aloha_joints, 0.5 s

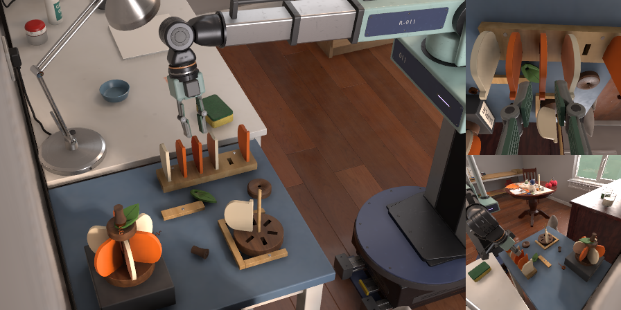R joints 3 95 134 143 21 -97 -95, 777 46 134, -3 36 -93, -100 -8 0, 26. Torso joints 615. Base. Camera 1128 1289 1217, -25 -70 -67, -94 34 -1
[0.049, 1.654, 0.134, 0.143, 0.369, -1.697, -1.666, 0.27, 0.615, 0.000, 0.000, 0.000]

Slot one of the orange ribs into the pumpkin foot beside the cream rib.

[0.091, 1.639, 0.132, 0.140, 0.437, -1.675, -1.625, 0.27, 0.615, 0.000, 0.000, 0.000]
